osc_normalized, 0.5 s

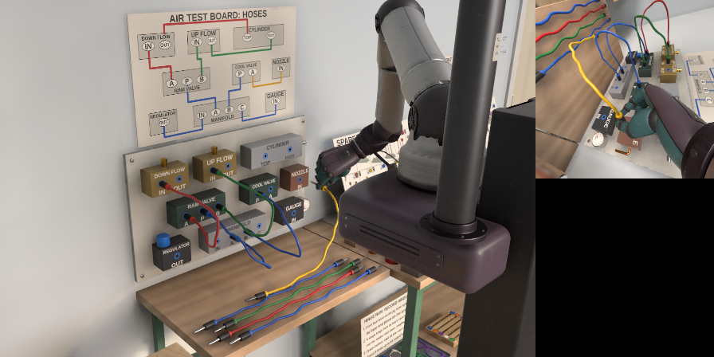R 566 -258 1054, 62 -6 -78, 9 100 0, 3, tips 15 34 125, 16 59 126, 6 45 63, -10 43 56, -22 42 51. Base. Camera -405 790 1604, 71 -61 -35, -66 -75 0

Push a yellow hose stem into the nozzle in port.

[0.107, 0.007, -0.005, 0.005, 0.023, 0.051, 1.00, 0.000, 0.000, 0.000, 0.000, 0.000, 0.000, 0.000, 0.000, 0.000, 0.000, 0.000, 0.000, 0.000, 0.000, 0.000, 0.000, 0.000, 0.000]
